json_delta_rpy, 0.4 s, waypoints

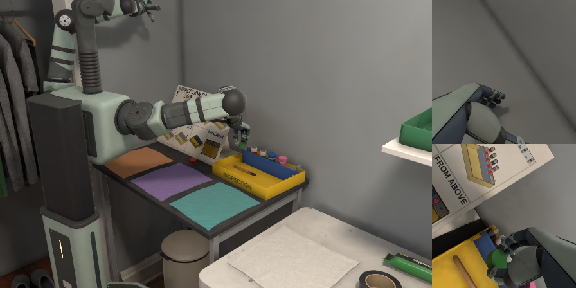R 506 -342 124, 2 -5 -100, 99 -10 3, 26, tips 13 20 104, 20 59 105, 5 59 105, -8 36 48. L 546 137 630, 79 18 -58, -44 -49 -75, 80, tips 12 7 104, 18 -85 106, 3 -86 105, -11 -86 102. Base. Camera -872 -1075 757, 79 49 -38, 53 -85 0

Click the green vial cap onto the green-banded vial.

{"right": {"position": {"x": 47.6, "y": -44.8, "z": -2.5}, "rotation": {"roll": -0.3, "pitch": 0.0, "yaw": -2.8}, "grip": 0.14, "thumb": {"thumb_x": 1.2, "thumb_y": 18.9, "thumb_z": -5.1}, "index": {"index_x": -1.4, "index_y": -10.3, "index_z": -2.3}, "middle": {"middle_x": 0.1, "middle_y": -8.1, "middle_z": -2.9}, "ring": {"ring_x": 0.0, "ring_y": -0.8, "ring_z": 0.6}}, "left": {"position": {"x": -0.1, "y": 0.2, "z": 0.0}, "thumb": {"thumb_x": 0.0, "thumb_y": -0.1, "thumb_z": 0.0}, "index": {"index_x": 0.0, "index_y": -0.1, "index_z": -0.7}, "middle": {"middle_x": 0.1, "middle_y": -0.3, "middle_z": -0.1}, "ring": {"ring_x": 0.0, "ring_y": -0.1, "ring_z": 0.0}}, "base": {"forward": 0.0, "left": 0.1, "turn_left": 0.0}}
